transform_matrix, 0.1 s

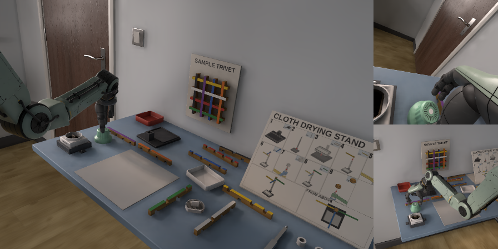R 647 244 874, 0 1 -100, 60 80 1, 64, tips 20 15 148, 31 97 150, 8 98 150, -13 49 79. Base. Camera -65 -728 1421, 74 54 -40, 62 -78 9
matrix: -0.796 0.605 0.001 0.647 0.605 0.796 0.005 0.244 0.002 0.005 -1.000 0.874; gripper: 0.064; thumb: 0.020 0.015 0.148; index: 0.031 0.097 0.150; middle: 0.008 0.098 0.150; ring: -0.013 0.049 0.079
base: 0.000 0.000 0.000

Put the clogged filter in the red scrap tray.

matrix: -0.755 0.656 -0.003 0.639 0.656 0.755 0.007 0.244 0.007 0.003 -1.000 0.900; middle: 0.008 0.097 0.150
